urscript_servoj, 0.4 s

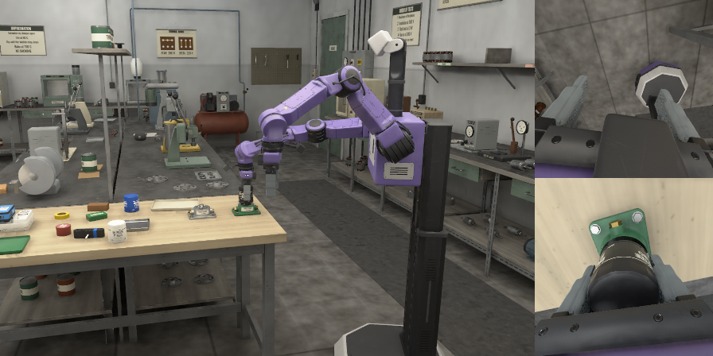R joints 88 8 62 32 -40 -88 -150, 673 -168 83, 0 1 -100, 28 -96 -1, 69. L joints 144 -1 -40 90 47 -76 -25, 484 475 291, 0 0 -100, 0 -100 0, 94. Torso joints 783. Base. Camera 330 1997 698, 11 -97 -24, -99 -11 0
servoj([1.5352, 0.1349, 1.0757, 0.5516, -0.7005, -1.5287, -2.6172]) # right
rq_move(69) # right
servoj([2.5191, -0.0246, -0.7060, 1.5740, 0.8234, -1.3241, -0.4317]) # left
rq_move(0) # left
set_torso([0.783])
set_base([0.000, 0.000, 0.0000])

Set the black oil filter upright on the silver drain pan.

servoj([1.6517, 0.2040, 1.1382, 0.6797, -0.6921, -1.6469, -2.5107]) # right
rq_move(96) # right
servoj([2.5211, -0.0249, -0.7067, 1.5752, 0.8232, -1.3248, -0.4320]) # left
set_base([0.000, 0.000, -0.0001])
